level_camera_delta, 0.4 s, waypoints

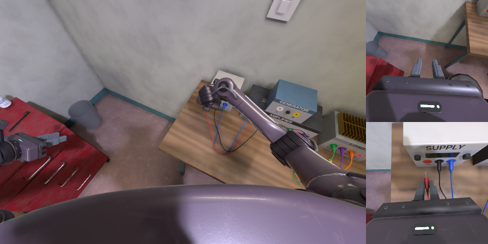R 144 613 484, 20 87 45, 92 -1 -40, 12. L -471 491 235, 27 70 66, 93 -1 -38, 27. Base. Camera 1477, 0 85 53, 100 0 0

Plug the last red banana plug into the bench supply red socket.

R506526515500507501488 L500500500 B500500500
